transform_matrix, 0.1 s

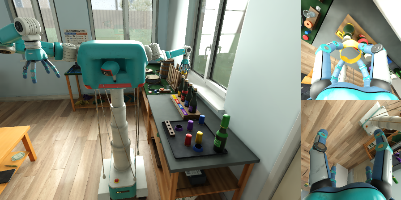R 366 -317 548, 0 0 -100, 0 100 0, 126, tips 0 -73 123, 72 0 123, 0 72 123, -72 0 123. L -370 660 336, 0 -1 -100, 7 100 -1, 50, tips 0 32 123, 33 0 123, 0 -32 123, -31 0 123. Base. Camera 1176 82 793, -89 14 -44, 14 99 2
right matrix: -1.000 0.000 -0.001 0.366 0.000 1.000 0.000 -0.317 0.001 0.000 -1.000 0.548; gripper: 0.126; thumb: 0.000 -0.073 0.123; index: 0.072 0.000 0.123; middle: 0.000 0.072 0.123; ring: -0.072 0.000 0.123
left matrix: -0.998 0.070 0.001 -0.370 0.070 0.998 -0.011 0.660 -0.002 -0.011 -1.000 0.336; gripper: 0.050; thumb: 0.000 0.032 0.123; index: 0.033 0.000 0.123; middle: 0.000 -0.032 0.123; ring: -0.031 0.000 0.123
base: 0.000 0.000 0.000

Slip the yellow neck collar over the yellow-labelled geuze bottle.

left matrix: -0.997 0.074 -0.007 -0.371 0.074 0.997 -0.013 0.660 0.006 -0.014 -1.000 0.330; gripper: 0.047; thumb: 0.000 0.030 0.123; index: 0.032 0.000 0.123; middle: 0.000 -0.030 0.122; ring: -0.029 0.000 0.123
